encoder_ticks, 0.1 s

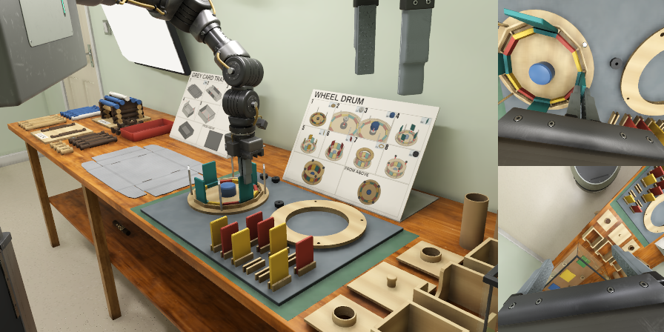R joints 124 32 -123 99 -72 26 153, 540 -284 472, 0 0 -100, 0 100 0, 110. L joints 73 48 -120 93 -48 -13 -15, 437 391 91, -1 0 -100, 53 -85 -1, 5. Torso joints 903. Base. Camera 358 -732 552, 7 93 -35, 99 -10 -6
3459,2413,647,3179,1230,2341,3790,110,2882,2593,681,3103,1502,1902,1880,5,903,0,0,2048

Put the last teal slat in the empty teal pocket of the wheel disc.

3458,2412,647,3178,1230,2341,3790,110,2868,2587,681,3085,1515,1902,1871,0,903,0,0,2048
